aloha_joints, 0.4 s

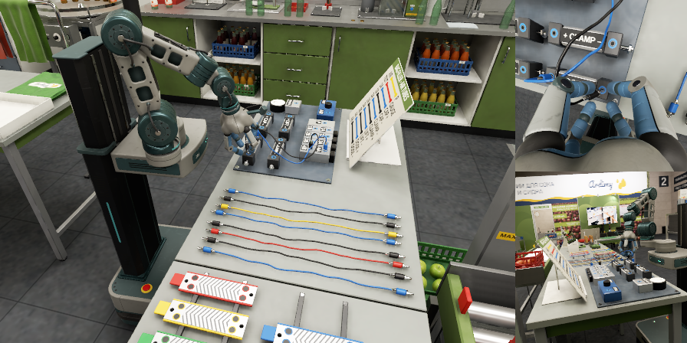R joints 70 -92 -17 148 -7 33 157, 352 -15 932, 21 21 -95, -60 -75 -30, 35, tips 0 -27 158, 27 0 157, 0 27 157, -27 0 158. Torso joints 567. Base. Camera 572 -1043 1584, -14 80 -59, 99 17 -1
[1.213, -1.614, -0.300, 2.579, -0.131, 0.573, 2.739, 0.22, 0.000, -0.027, 0.158, 0.027, 0.000, 0.157, 0.000, 0.027, 0.157, -0.027, 0.000, 0.158, 0.567, 0.000, 0.000, 0.000]

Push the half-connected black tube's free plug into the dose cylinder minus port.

[1.212, -1.651, -0.262, 2.579, -0.115, 0.530, 2.763, 0.22, 0.000, -0.028, 0.157, 0.027, 0.000, 0.157, 0.000, 0.027, 0.157, -0.027, 0.000, 0.158, 0.567, 0.000, 0.000, 0.000]
